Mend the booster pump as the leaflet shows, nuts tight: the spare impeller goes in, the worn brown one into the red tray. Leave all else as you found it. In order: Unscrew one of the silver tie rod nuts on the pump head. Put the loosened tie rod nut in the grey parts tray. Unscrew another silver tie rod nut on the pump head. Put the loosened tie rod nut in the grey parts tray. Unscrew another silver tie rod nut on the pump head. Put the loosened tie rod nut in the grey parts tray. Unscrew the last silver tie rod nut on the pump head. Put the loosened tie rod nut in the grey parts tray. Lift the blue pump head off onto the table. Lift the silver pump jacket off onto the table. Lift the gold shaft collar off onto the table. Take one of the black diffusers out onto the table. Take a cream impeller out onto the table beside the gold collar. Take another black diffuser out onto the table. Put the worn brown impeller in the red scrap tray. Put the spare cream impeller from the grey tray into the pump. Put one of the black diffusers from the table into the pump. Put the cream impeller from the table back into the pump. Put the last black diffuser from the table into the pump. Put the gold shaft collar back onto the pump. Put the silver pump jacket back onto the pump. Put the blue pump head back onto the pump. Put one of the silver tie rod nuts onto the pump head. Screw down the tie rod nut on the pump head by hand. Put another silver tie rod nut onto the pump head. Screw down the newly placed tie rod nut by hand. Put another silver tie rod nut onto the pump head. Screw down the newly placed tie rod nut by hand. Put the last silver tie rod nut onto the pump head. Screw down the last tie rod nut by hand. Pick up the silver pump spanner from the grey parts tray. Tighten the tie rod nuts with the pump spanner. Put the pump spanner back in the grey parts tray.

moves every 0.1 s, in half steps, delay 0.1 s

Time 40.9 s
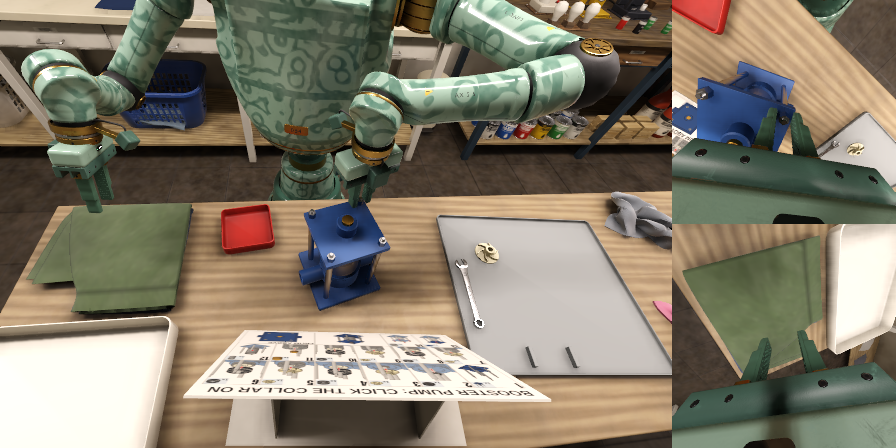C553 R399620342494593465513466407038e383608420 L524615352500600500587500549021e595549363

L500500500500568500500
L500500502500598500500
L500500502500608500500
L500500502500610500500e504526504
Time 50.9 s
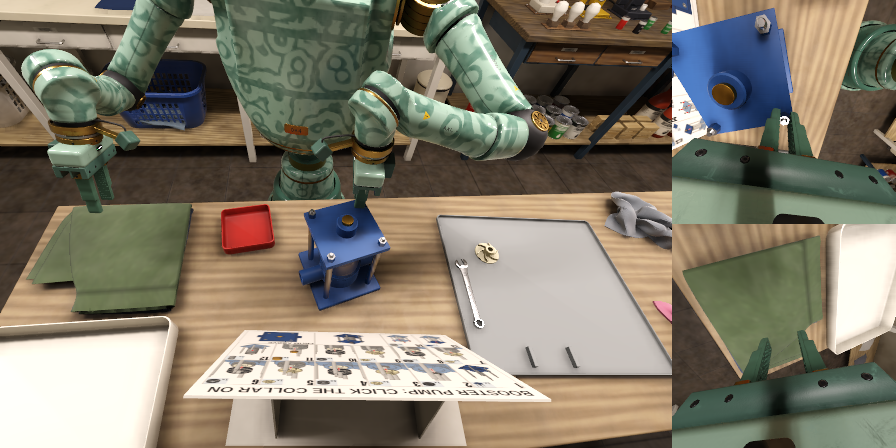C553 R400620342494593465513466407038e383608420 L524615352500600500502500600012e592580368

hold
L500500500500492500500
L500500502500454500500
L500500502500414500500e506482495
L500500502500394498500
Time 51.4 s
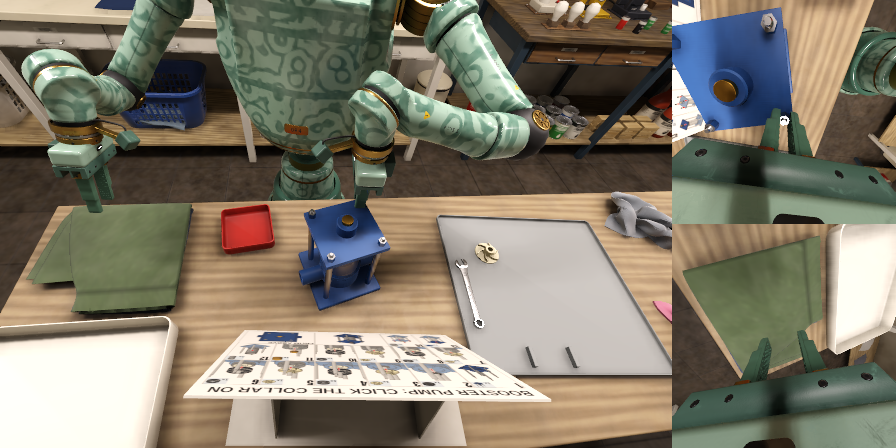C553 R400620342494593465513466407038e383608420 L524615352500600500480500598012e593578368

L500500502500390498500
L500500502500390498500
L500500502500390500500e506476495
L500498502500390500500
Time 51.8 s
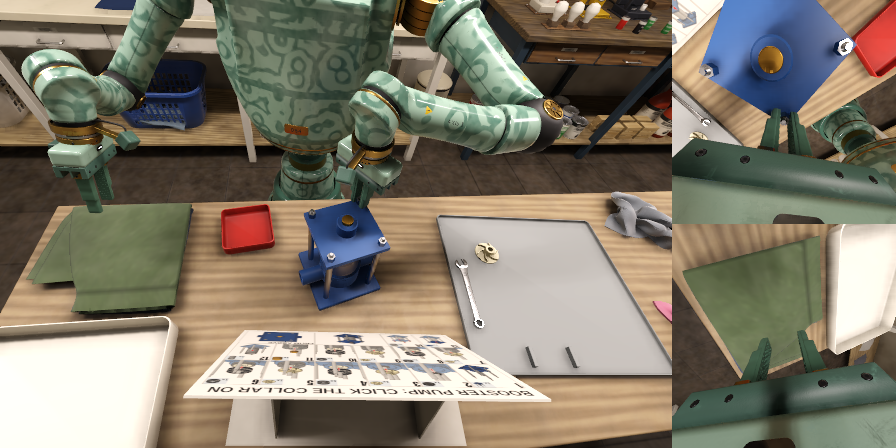C553 R400620342494593465513466407038e383608420 L524615352500600500416500554012e595572366

L498498504502390498500
L498498504502390498500
L498498504500390500500e502480496
L498498504500390500500
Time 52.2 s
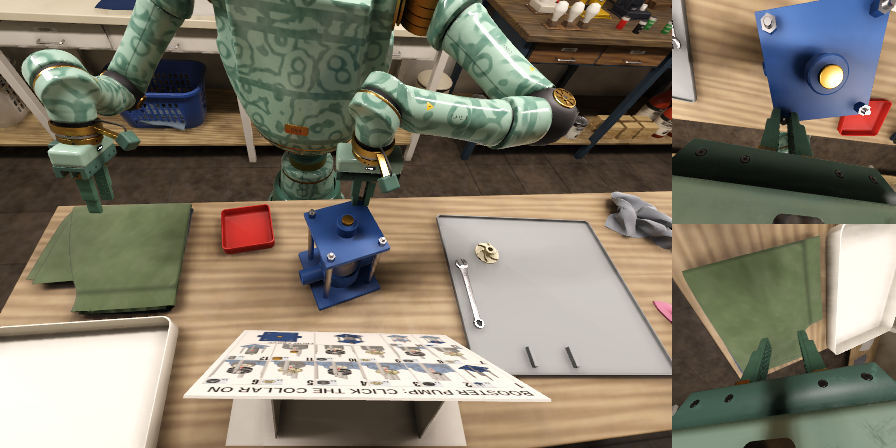C553 R400620342494593465513466407038e383608420 L525615352500600500403500477012e596567365

L498498504500390498500
L498498504500390498500
L496498504502390500500
L496498502502392500500
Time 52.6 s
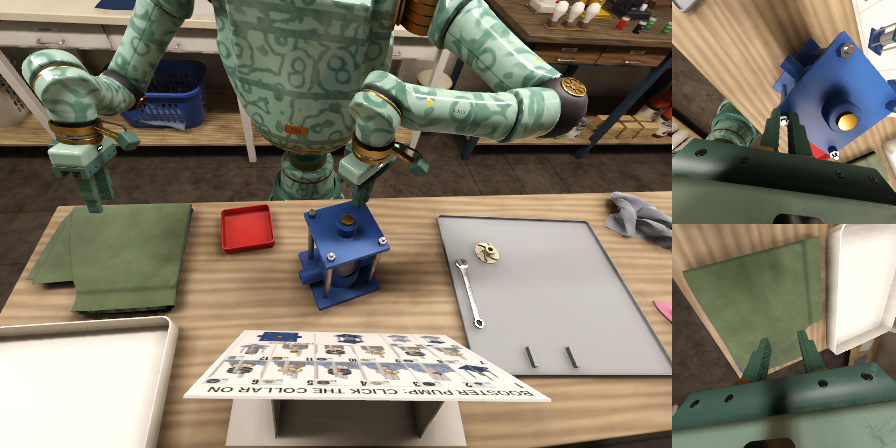C553 R400620342494593465513466407038e383608420 L525615352500600500450500414012e596561364

L496498502500392500500e498484496
L496498502500390500500
L496498502500390500500
L496498502500390500500
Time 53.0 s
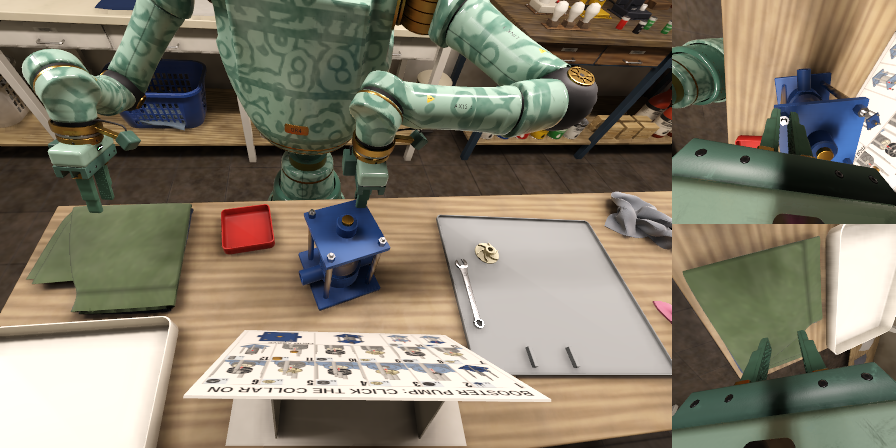C553 R400620342494593465513466407038e383608420 L525615352500600500527500404012e596557364

L498498502500390500500
L498498502500390500500
L498498502500390500500
L498498500500390500500
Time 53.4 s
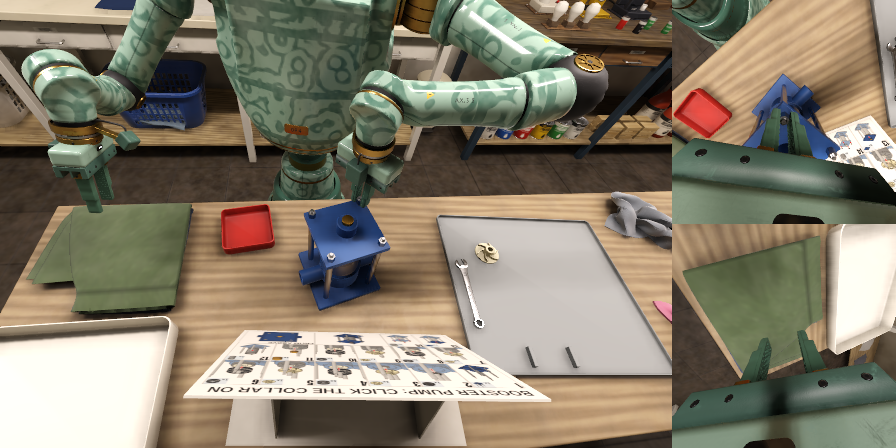C553 R400620342494593465513466407038e383608420 L525615352500600500588500453012e596553363

L498498500502390498500e498488496
L498498500500390498500
L498498500500396500500
L500498500500434500500
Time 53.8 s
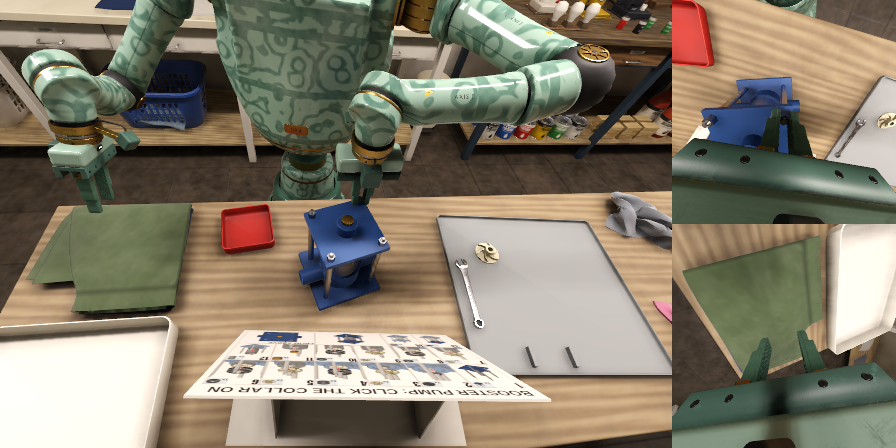C553 R400620342494593465513466407038e383608420 L524615352500600500595500530012e595549363

hold
hold
hold
L500498502500500500514
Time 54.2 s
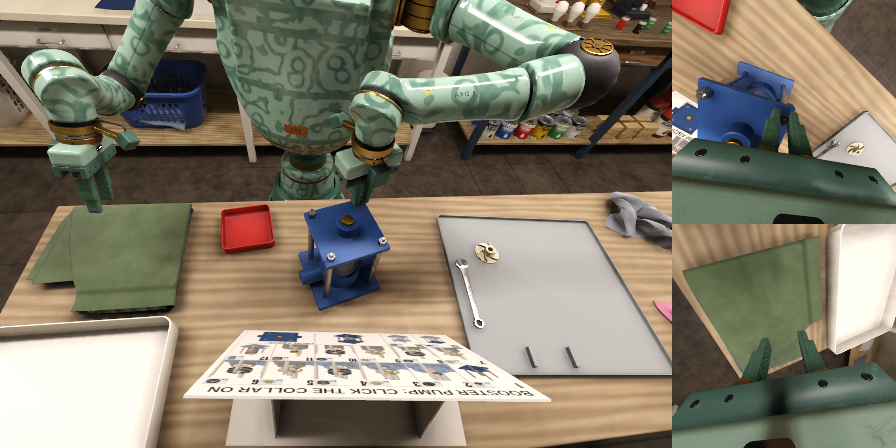C553 R399620342494593465513466407038e383608420 L524615352500600500588500548012e595549363

L500498502500500500509
hold
L500500500
L500500500500524500500
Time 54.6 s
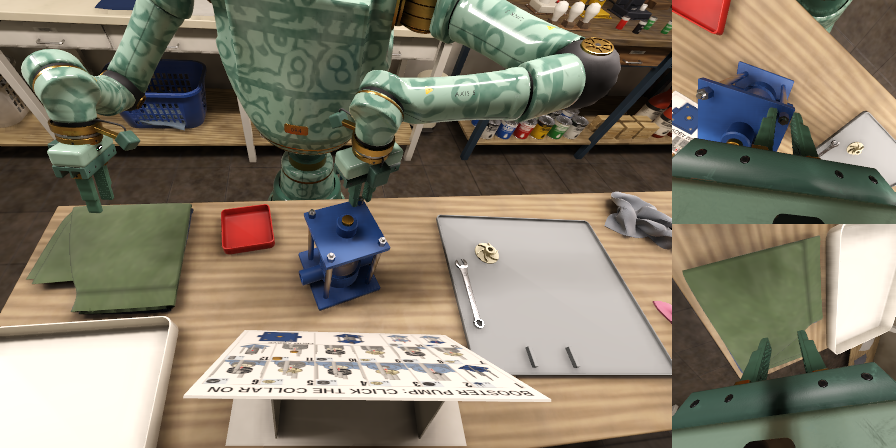C553 R399620342494593465513466407038e383608420 L524615353500600500588500548021e595549363

L500500500500566500500
L500500502500598500500
L500500502500608500500
L500500500500610502500
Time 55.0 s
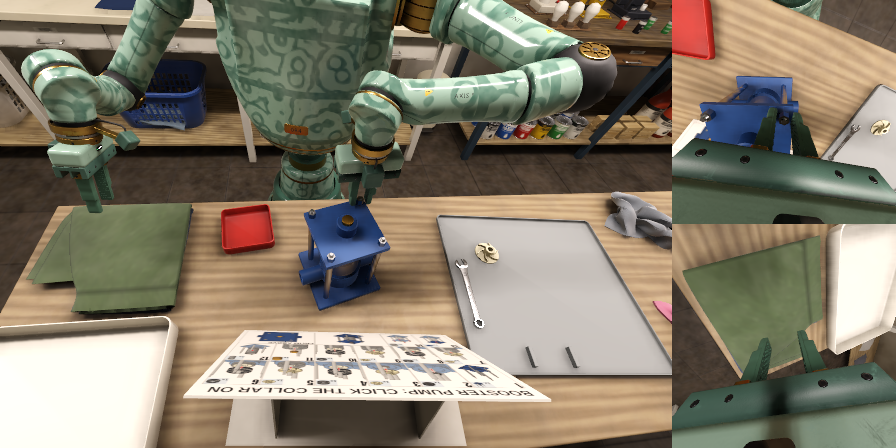C553 R399620342494593465513466407038e383608420 L524615353500600500600500500021e595552363

L500500500500610502500
L500500500500612500500
L500500502500610500500
L500498500500610500500
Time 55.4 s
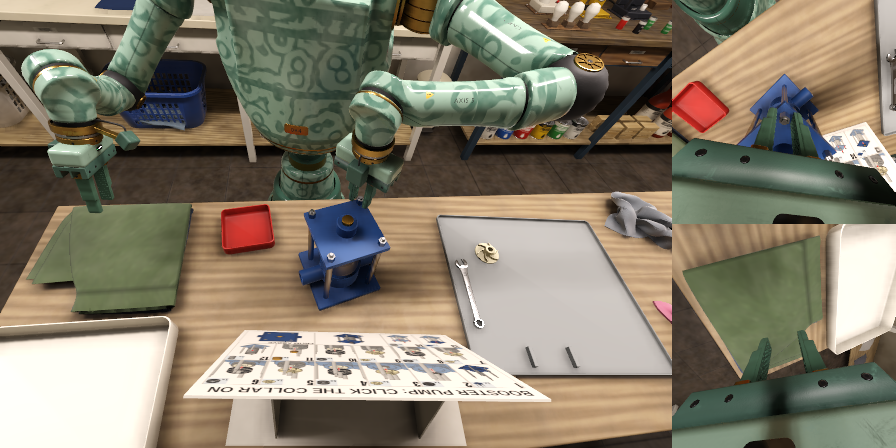C553 R400620342494593465513466407038e383608420 L524615352500600500568500427021e596556363

L500498500500610502500
L500500500500610502500e498528504
L500500500500610500500
L500500502500610500500
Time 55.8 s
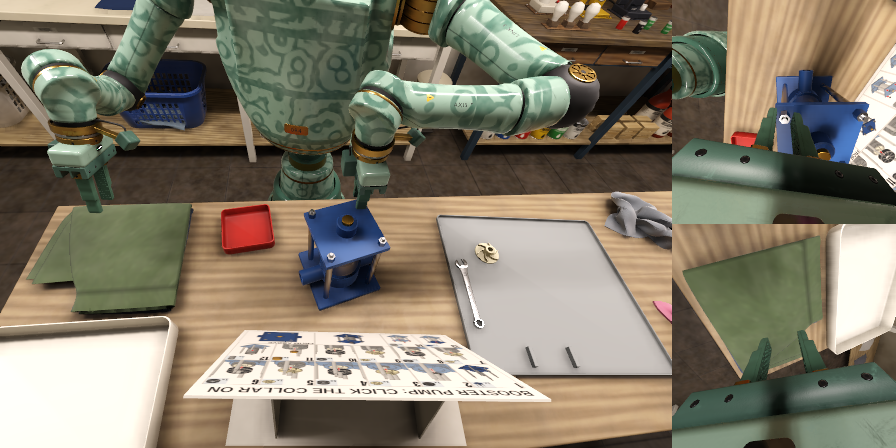C553 R400620342494593465513466407038e383608420 L524615352500600500495500400021e596560364

L500500502500610500500
L500500500500610502500
L500500500500610502500
L500500500500610502500
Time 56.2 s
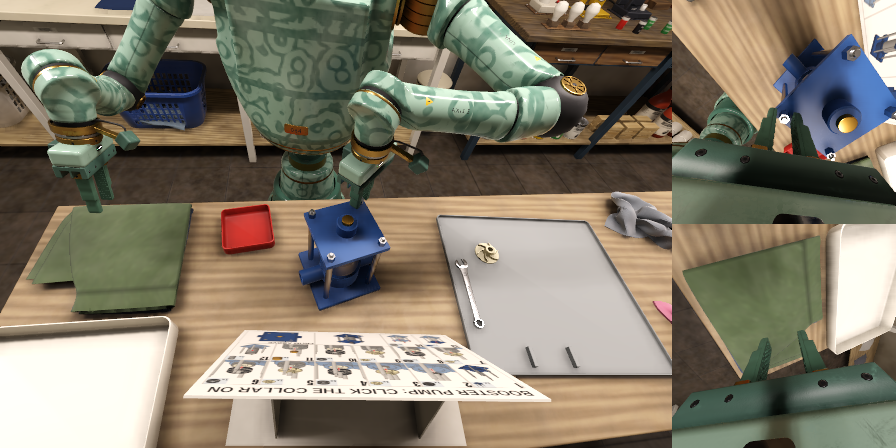C553 R400620342494593465513466407038e383608420 L524615352500600501418500442021e595565365

L500500502500610502500e497528506
L500500500500610500500
L500500500498610500500
L500498500498610502500
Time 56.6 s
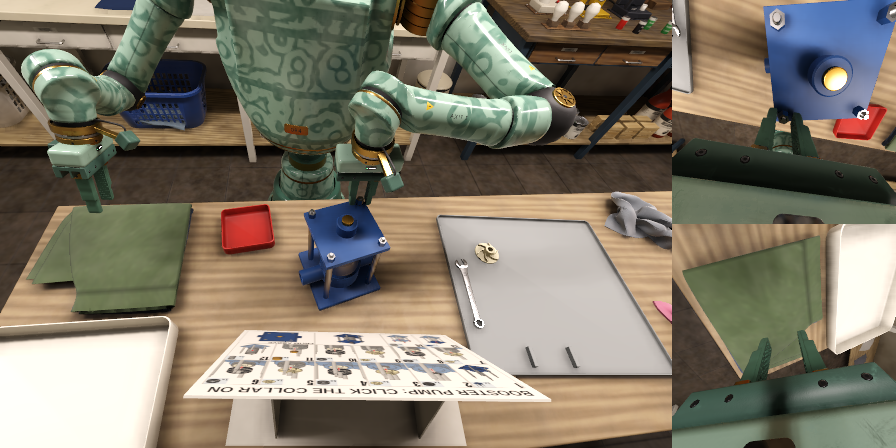C553 R400620342494593465513466407038e383608420 L524615352500600501400500509021e595570366

L500500502500610502500e497530508
L500500502500610502500
L500500500500610500500
L500500500500610500500
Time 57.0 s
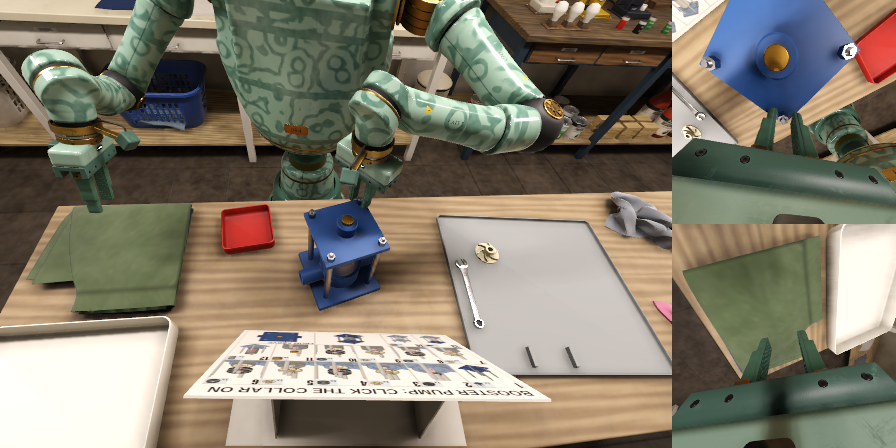C553 R400620342494593465513466407038e383608420 L524615352500600500437500578021e594575367

L498500500500610500500e489532507
L500500500500586502500
L500500502500544500500
hold
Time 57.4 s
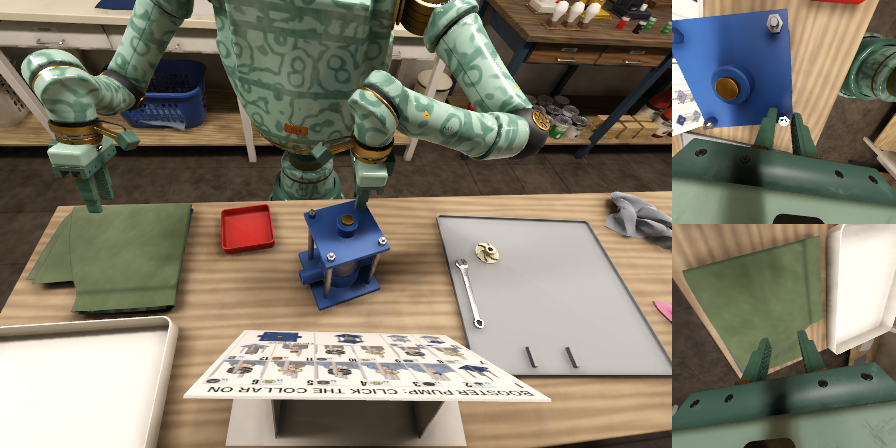C553 R399620342494593465513466407038e384608420 L524615352500600500500500600021e592580369

L500498500
L500498500500498500479
hold
hold
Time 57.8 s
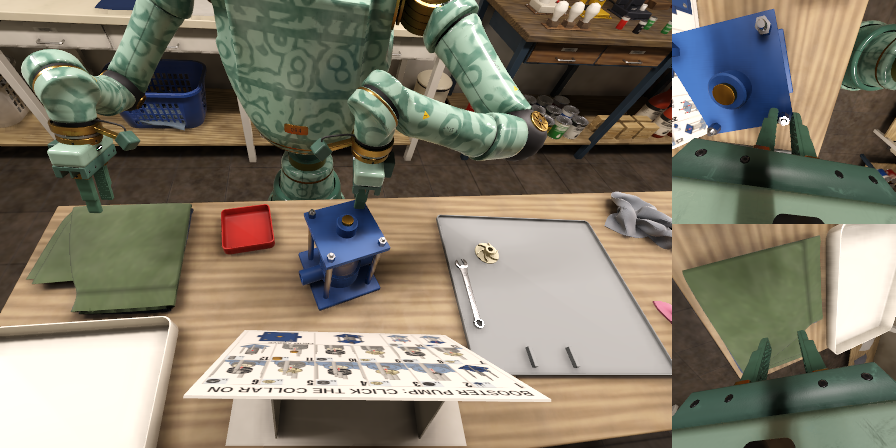C553 R399620342494593465513466407038e384608420 L524615352500600500502500600013e592580368

hold
L500500500500476500500
L500500502500434500500
L500500502500404500500
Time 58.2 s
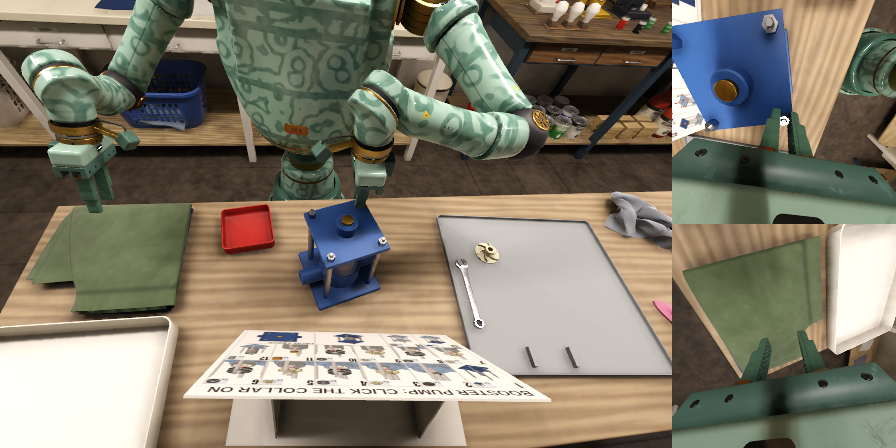C553 R400620342494593465513466407038e384608420 L524615352500600500480500598012e593578368

L500500502500392500500e507476493
L500500502500390498500
L500500504500392498500
L500500504500392500500
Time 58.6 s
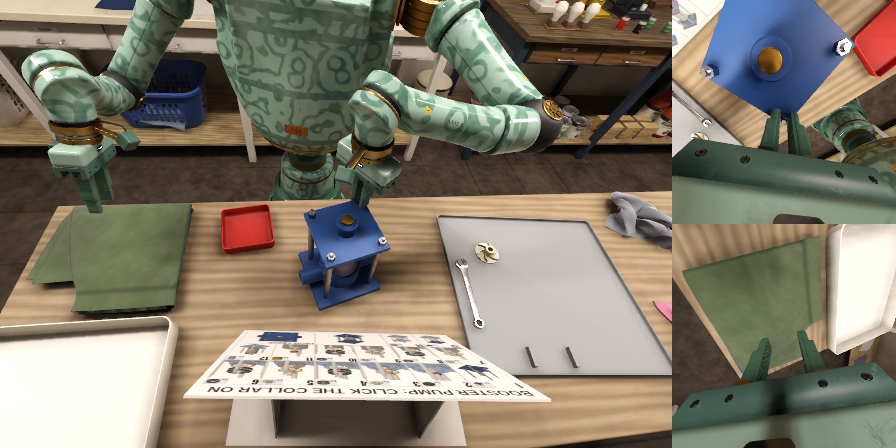C553 R400620342494593465513466407038e383608420 L524615352500600499416500555012e594572366

L500500504502392500500
L498500504502392500500e504480496
L498500504502390500500
L498500504502390500500
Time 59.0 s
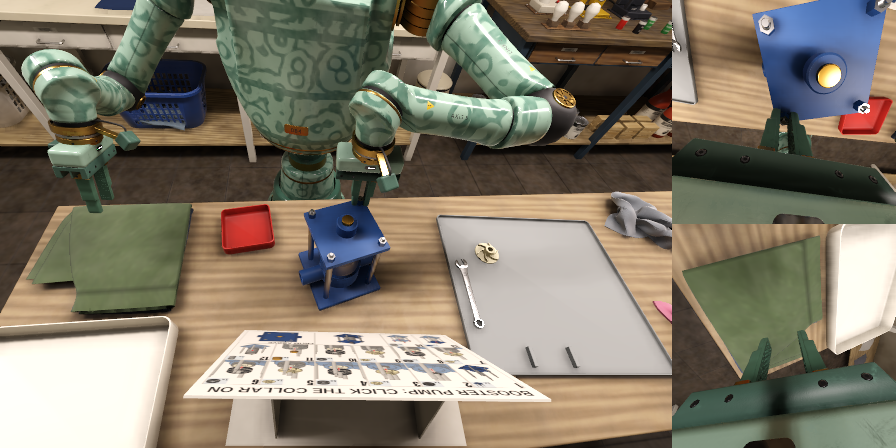C553 R400620342494593465513466407038e383608420 L525615352500600500405500469012e595567365

L498500504500392498500
L498500504500392498500
L496500504500390500500
L496500504500392500500e502484498
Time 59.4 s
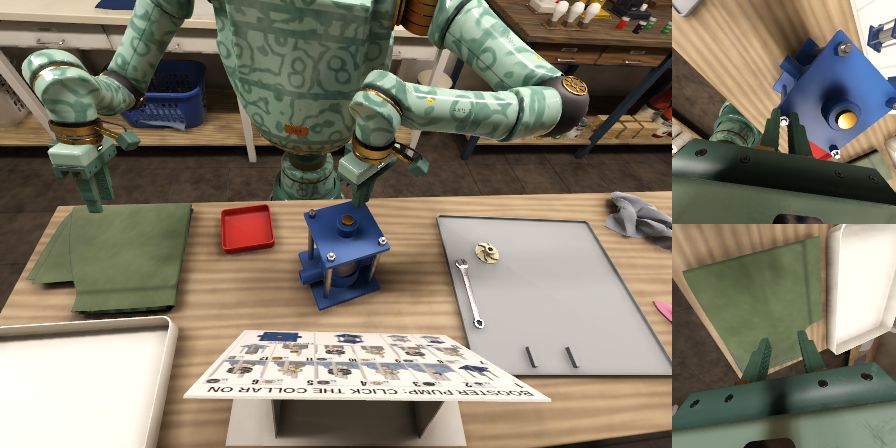C553 R400620342494593465513466407038e383608420 L525615352500600499447500415012e596562364

L496498504502392500500
L496498502500392500500
L496500502500390500500
L496500502500390500500
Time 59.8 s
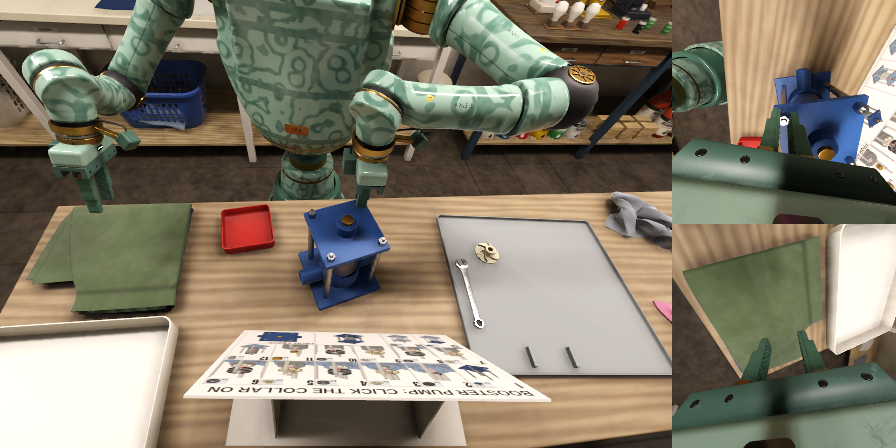C553 R400620342494593465513466407038e384608420 L525615352500600500523500403012e596557364

L496500502500392500500
L496498500500392500500
L496498500500392500500e496486496
L498498500500390500500
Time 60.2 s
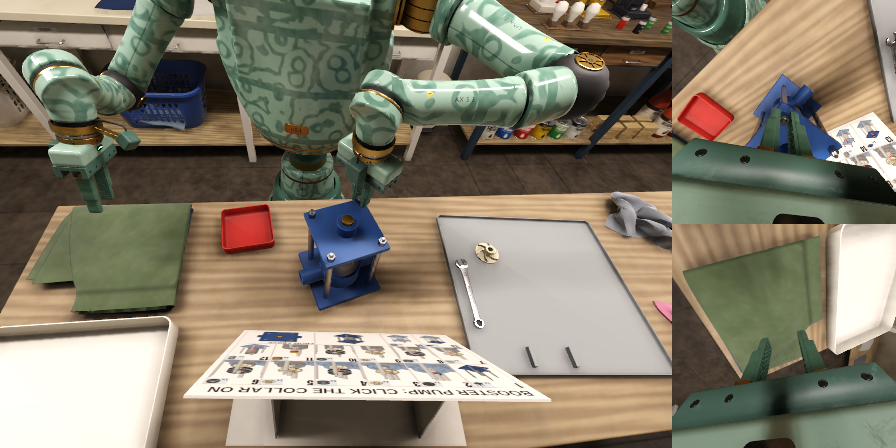C553 R400620342494593465513466407038e384608420 L525615353500600500586500448012e596553363

L498498500500390500500
L498496500500416500500
L500492500500458500500
L500492500
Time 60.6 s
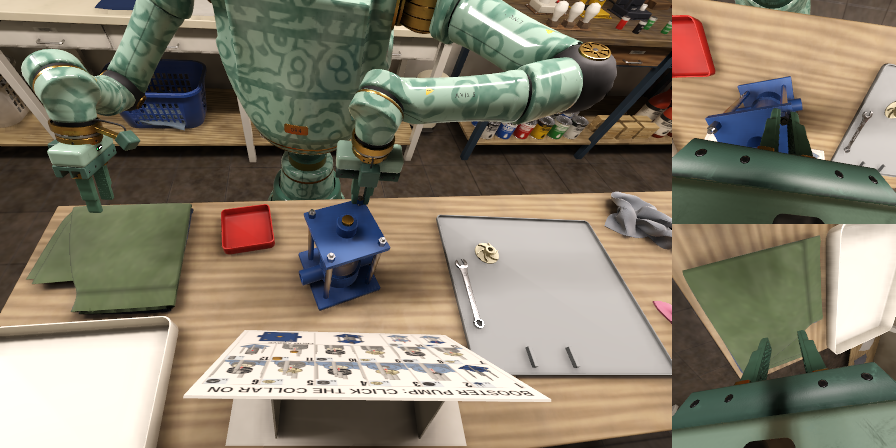C553 R400620342494593465513466407038e383608420 L524614352500600500600500505012e595550363

hold
hold
hold
L510472495500506500500
L525448487500514500500
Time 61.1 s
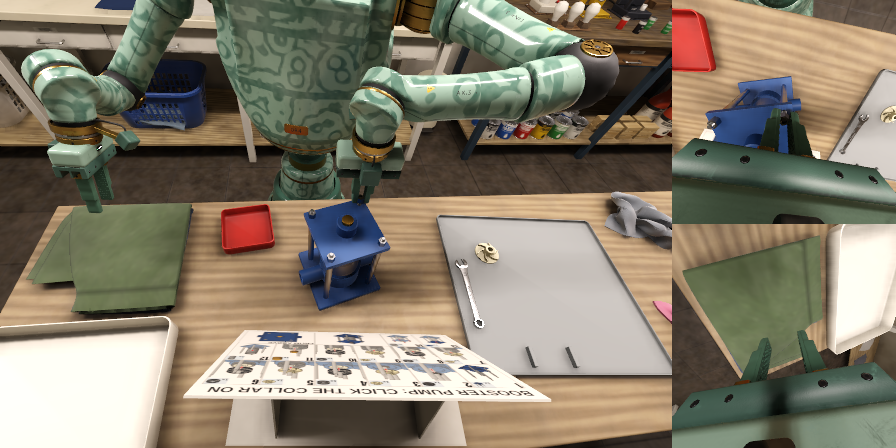C553 R399620342494593465513466407038e383608420 L525613353500600501600500504012e596549363

L561460469498528498500
L588490458500544500500
L603506452500552500500
L605508450500554500500
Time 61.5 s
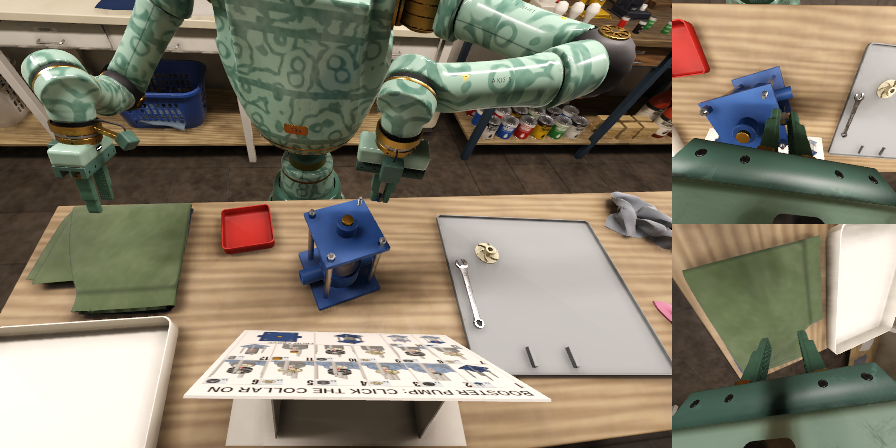C553 R400620342494593465513466407038e384608420 L538607346499600501598501480012e607548373

L603508450500554498500
L603508450500554498500
L603508450498554500500
L603508450498554500500
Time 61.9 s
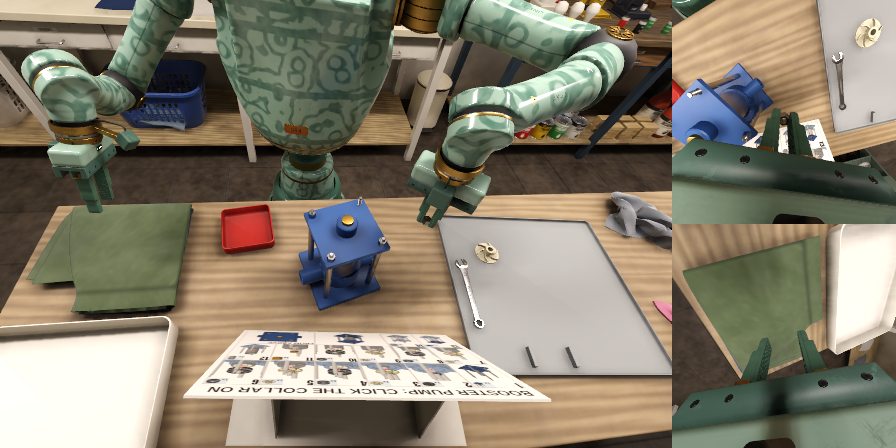C553 R399620342494593465513466407038e383608420 L560609335500600501583501444012e615551383

L605508450498554500500
L603508448498554498500
L603510448498556498500
L601512451498554498500
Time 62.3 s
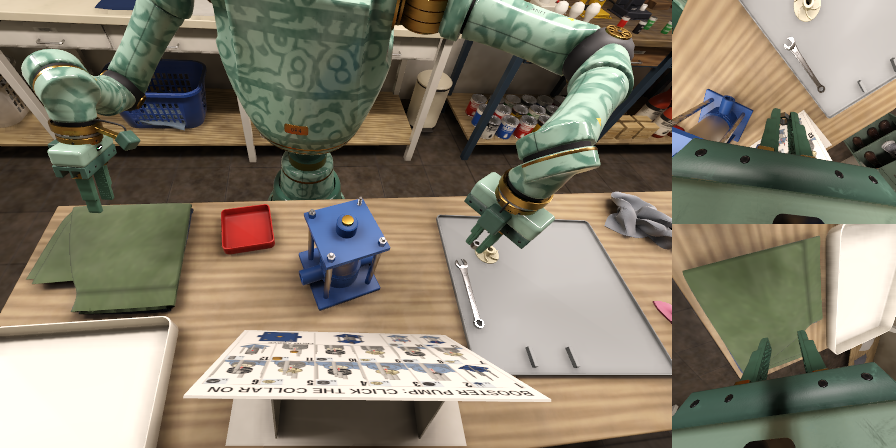C553 R400620342494593465513466407038e383608420 L582611324499600501554501416012e617553387

L595528453498550500500
L584552459500544500500
L559580471498530498500
L534602482498518498500
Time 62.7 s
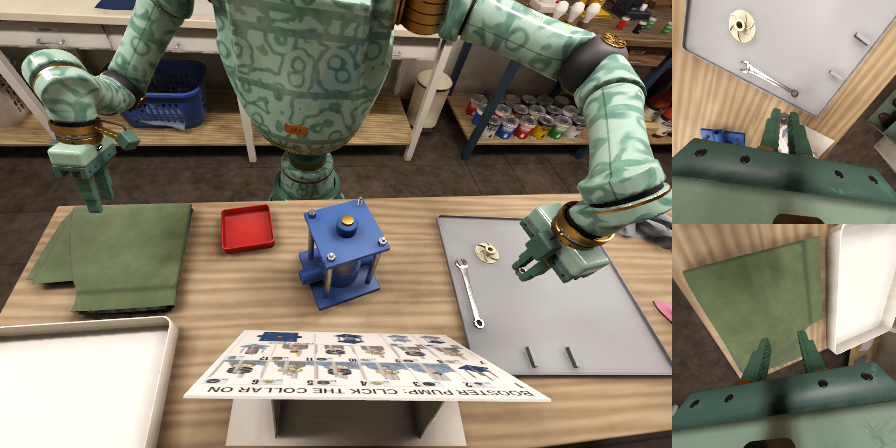C553 R400620342494593465513466407038e383608420 L601619315499600501523502403012e615558385

L521610490498512498500
L515612492498510498500
L511612495498508498500
L510608495498506500500
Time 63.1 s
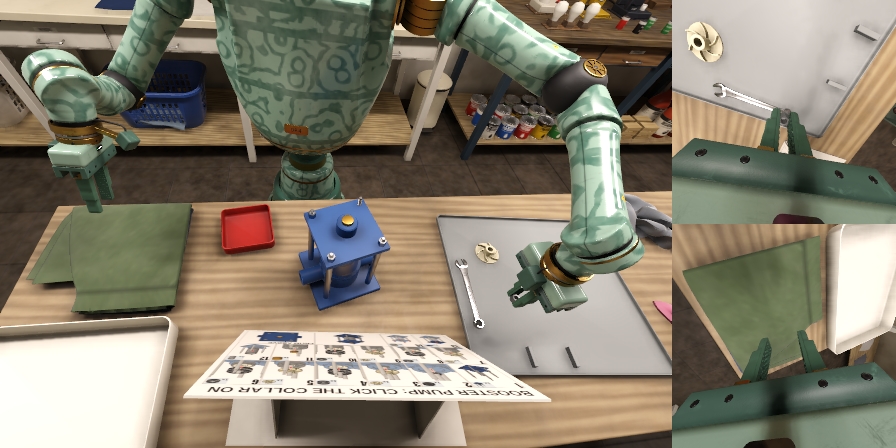C553 R400620342494593465513466407038e383608420 L605642313500600501514501401012e611567381

L506590497
L502566500498502498500e478526484
L498534500
L496512498498500500514
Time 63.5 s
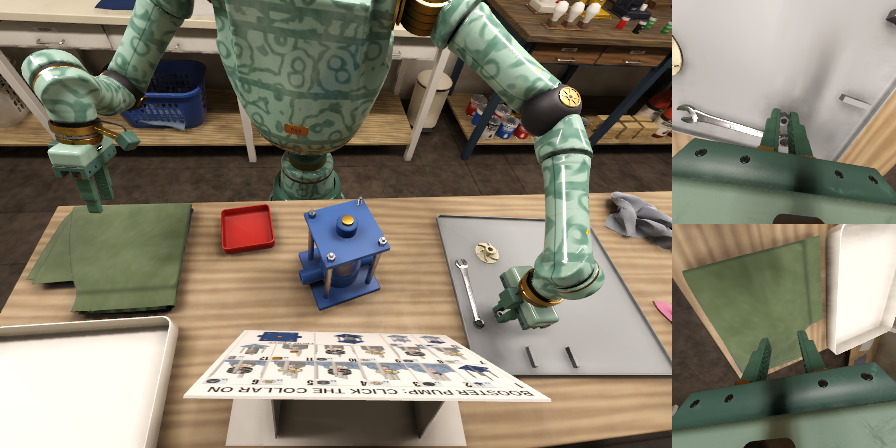C553 R400620342494593465513466407038e383608420 L607659312500600501512501401012e606573378

L498506500500500500512
L500510500
hold
hold
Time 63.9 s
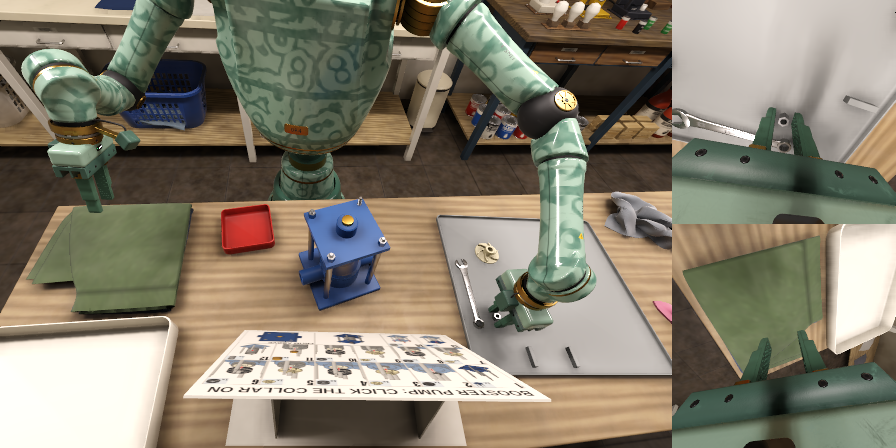C553 R399620343494593465513466407038e383608420 L607660312500600500511500401024e605574377

hold
hold
hold
L498468500
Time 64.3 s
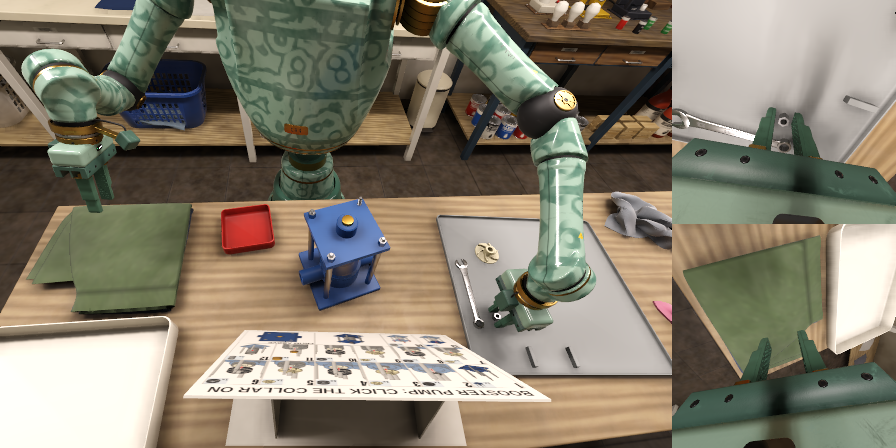C553 R399620343494593465513466407038e383608420 L607660312500600500511500401024e605574377

L494428501500502500500
L490398501500506500500
L486388502500508500500
L484384500500510502500
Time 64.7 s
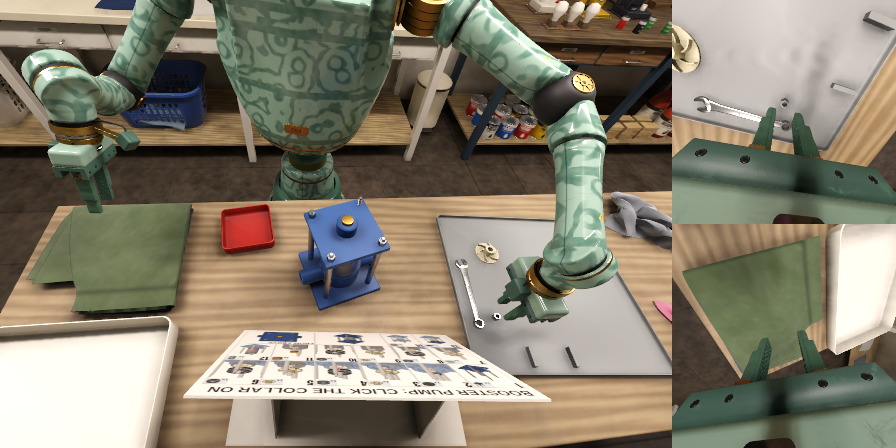C553 R399620342494593465513466407038e383608420 L605641312501600499508499400024e612566381

L482386500502512502500
L474388501502518500500
L462396502502526500500
L434420505502544500500
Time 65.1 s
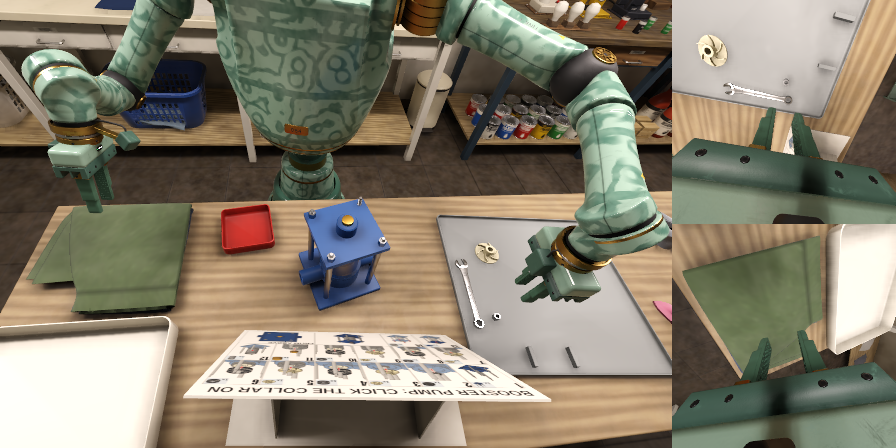C553 R400620342494593465513466407038e383608420 L599618312500600500495500400024e615558383

L408448506502564502500
L392472506502576502500e481492472
L386484506500580502500
L384490509500580500500
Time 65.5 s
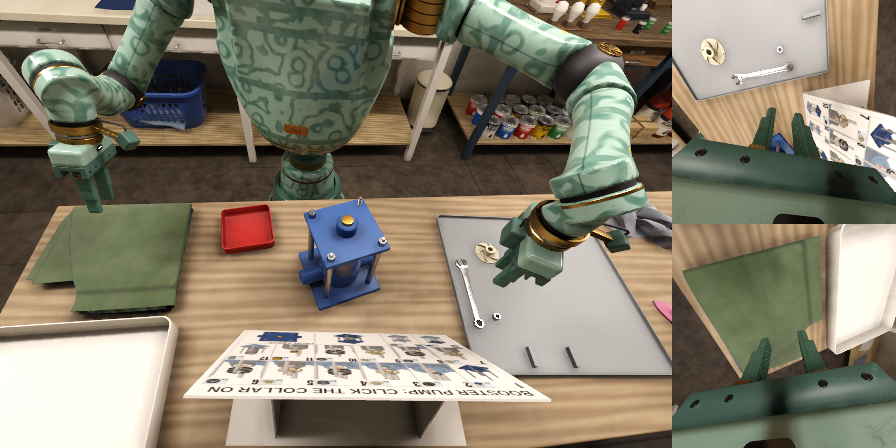C553 R399620342494593465513466407038e383608420 L579611314500600500446500416024e611556378

L384492511500580500500
L386492508500578502500
L386494508502580502500
L386494508502580502500
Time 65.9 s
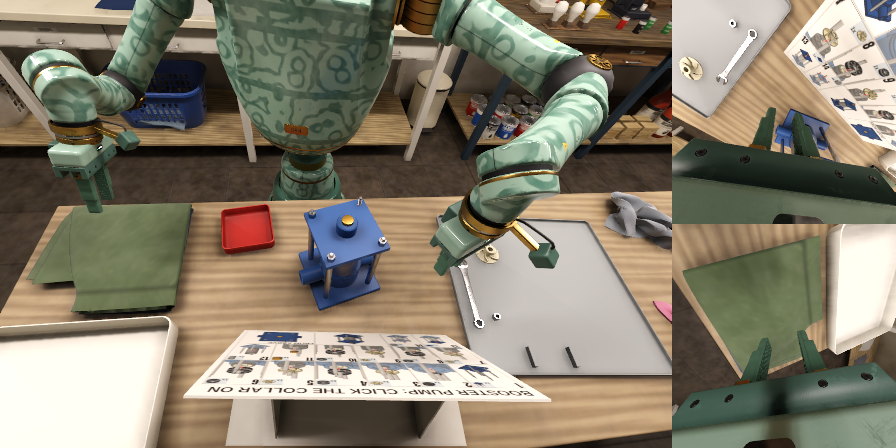C553 R400620342494593465513466407038e383608420 L554610316500600500409500459024e602558369

L386492508500580502500
L384492509500580502500
L386492508500578502500
L388494508500576502500
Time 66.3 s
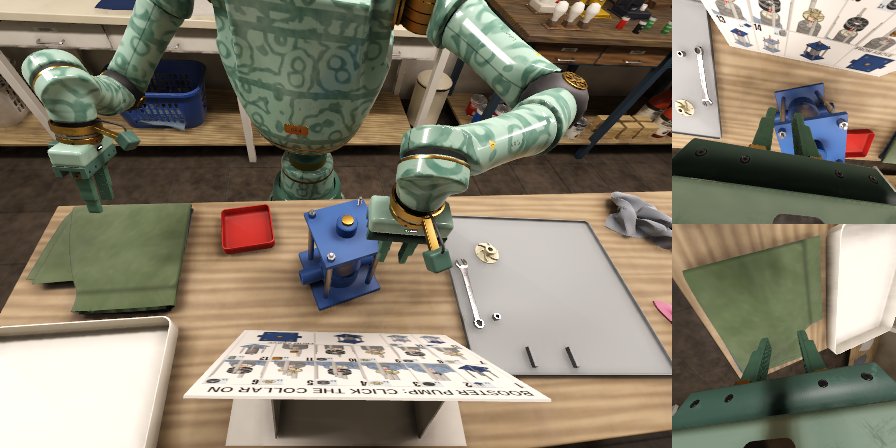C553 R400620342494593465513466407038e383608420 L530608317500600501401500517024e588561359

L396494507498572502500
L414494507498560500500
L438496507500544500500
L468498503500524502500
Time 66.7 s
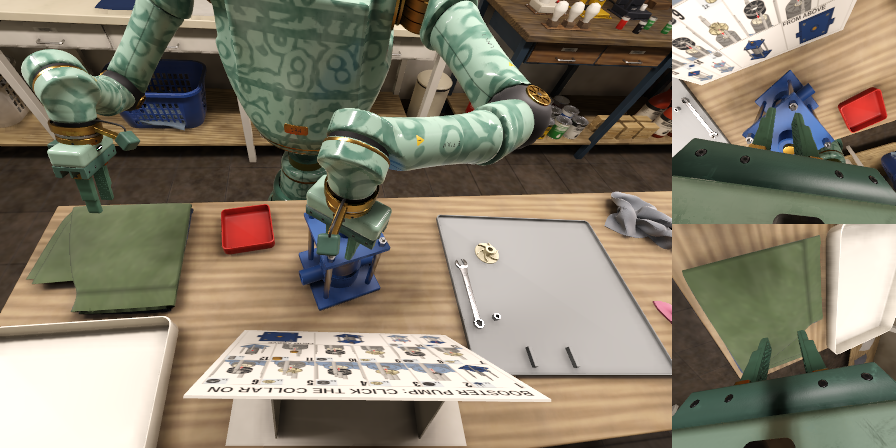C553 R399620342494593465513466407038e383608420 L512607319501600500418500558024e574563353

L490498501
hold
hold
hold
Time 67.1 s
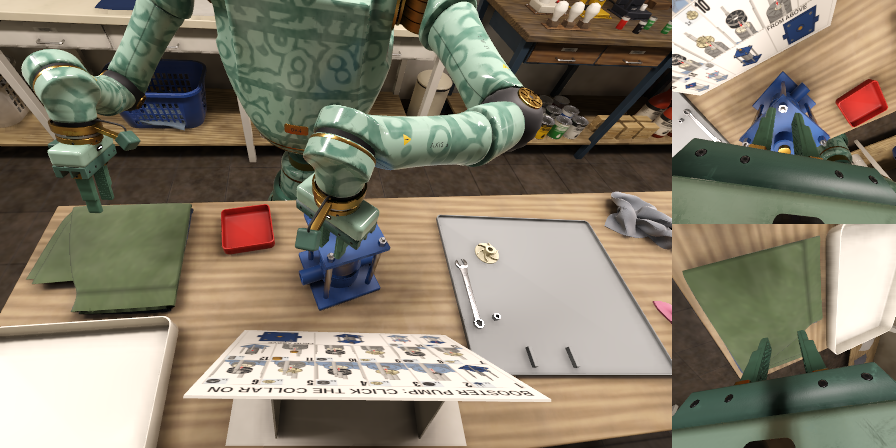C553 R399620342494593465513466407038e383608420 L511607319500600500420500561024e573563353

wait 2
L502516502
L502532502500500498500
L502534500
L500526500
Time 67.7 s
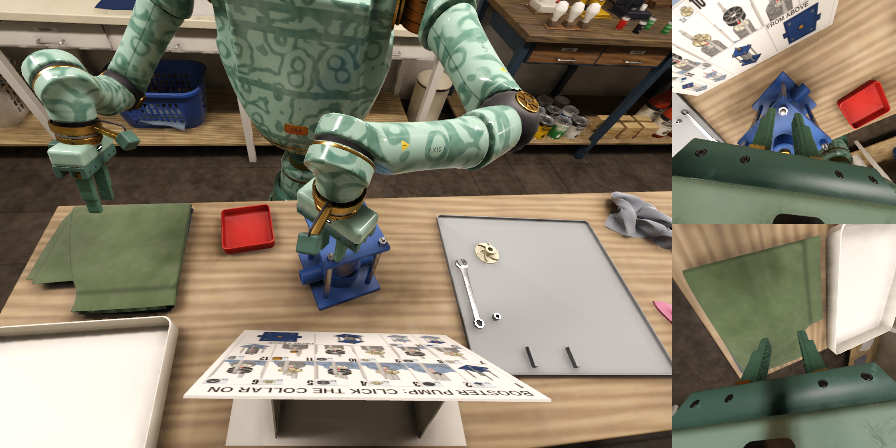C553 R400620342494593465513466407038e383608420 L511611319500600500420500561024e573566354

L500522502
L500520502
L500512500
L500504500
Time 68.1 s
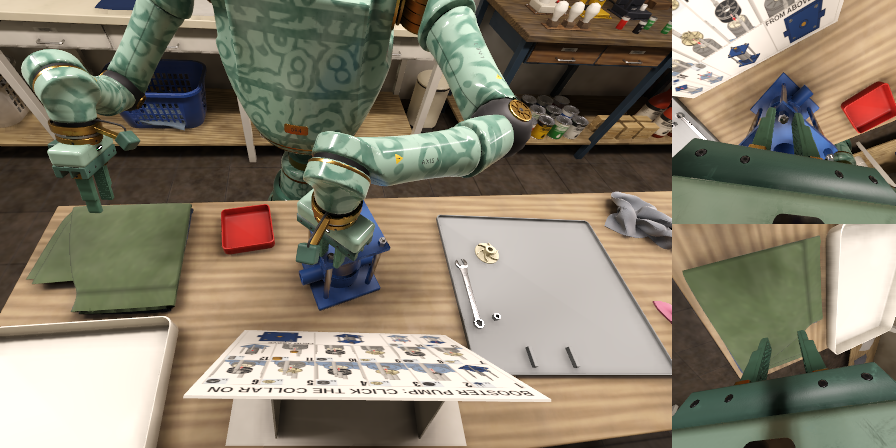C553 R400620342494593465513466407038e383608420 L511616319501600500420500560024e573569355

hold
hold
L500498502500500500476
hold
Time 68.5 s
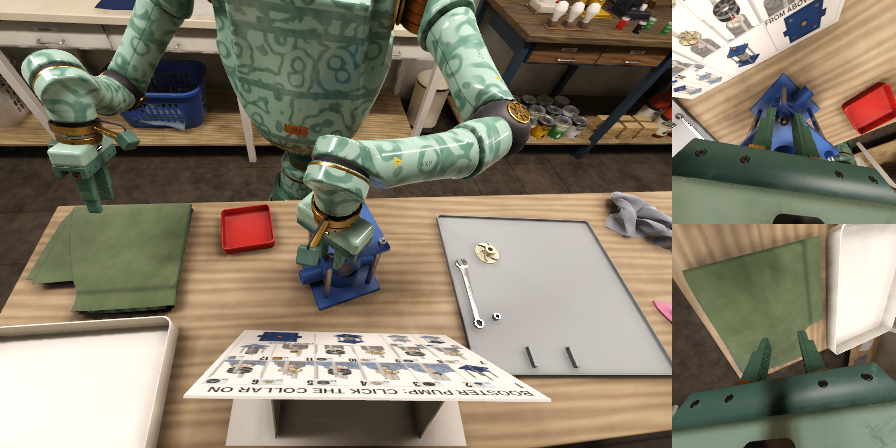C553 R399620342494593465513466407038e383608420 L511616319501600500420500561016e573569355

hold
hold
L500500500500492500500
L500500500500454500500
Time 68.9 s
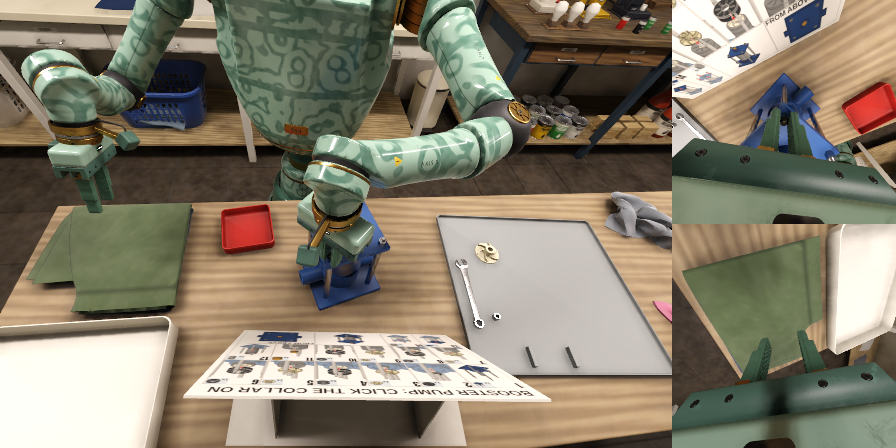C553 R400620342494593465513466407038e383608420 L511616319501600500419500559012e573569355

L500498500498414500500
L500498502498392500500
L500498502500388500500
L498498502500388498500
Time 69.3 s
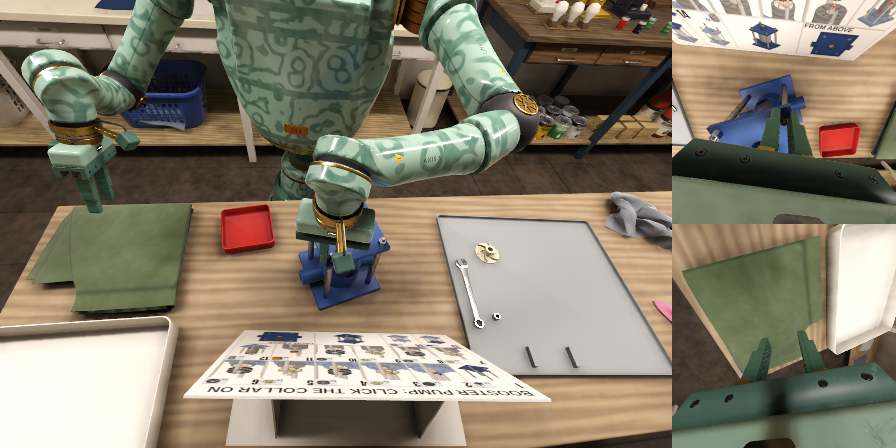C553 R400620342494593465513466407038e383608420 L511616319500600500400500493012e574564354

L498498502500388498500
L498498502500388498500
L498498502500390498500
L498498502500388498500
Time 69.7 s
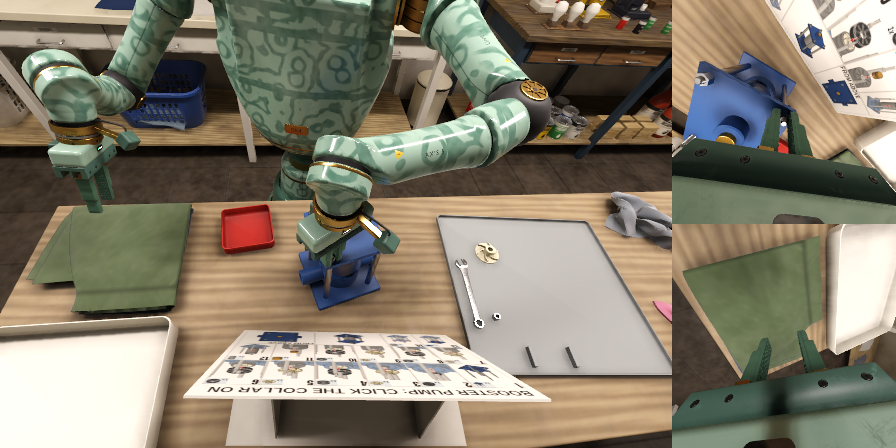C553 R400620342494593465513466407038e383608420 L511616319500600500437500422012e575559353

L498498502500388500500
L498498500500388500500
L498498500500388500500
L498498500500388498500
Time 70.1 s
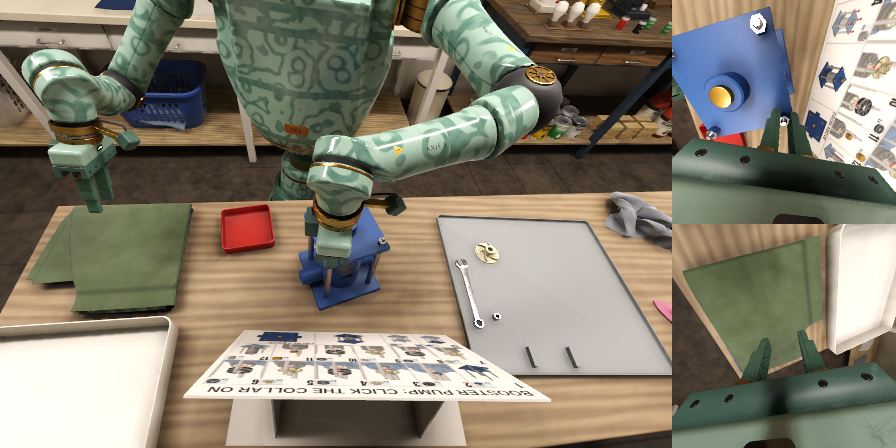C553 R400620342494593465513466407038e383608420 L511616319500600500514500401012e575554352

L498498500500388498500
L498498500500390500500
L498498500500388500500
L500498500498388500500
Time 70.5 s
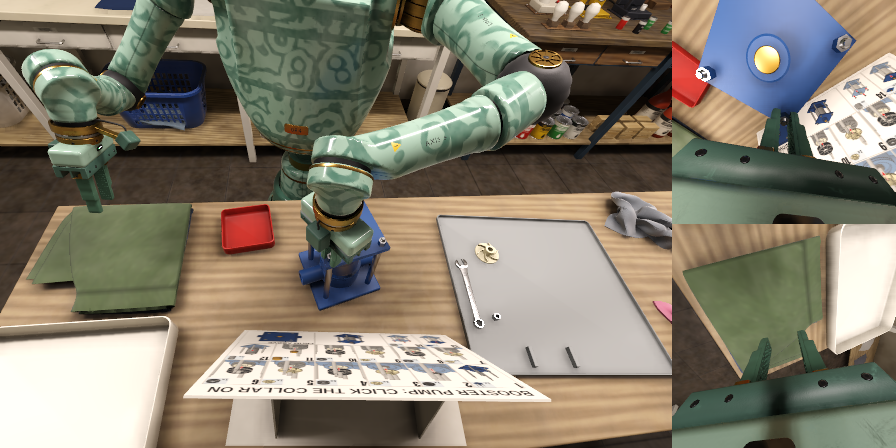C553 R400620342494593465513466407038e383608420 L511616319500600500582500443012e574549352

L500498500498388498500
L500498500500388498500
L500498500500388500500
L500498500500388500500
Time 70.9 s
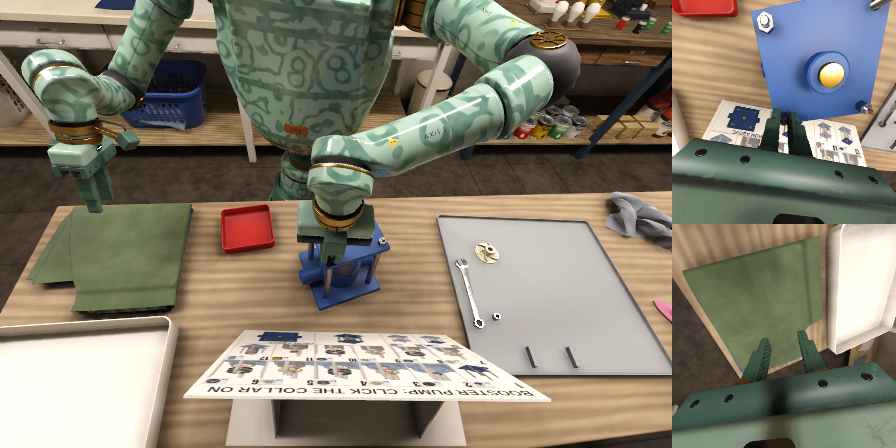C553 R399620342494593465513466407038e383608420 L511616319500600500598500521012e573543352

L500498500500388498500
L500498500500388498500
L500498500498396498500
L502498500498434498500
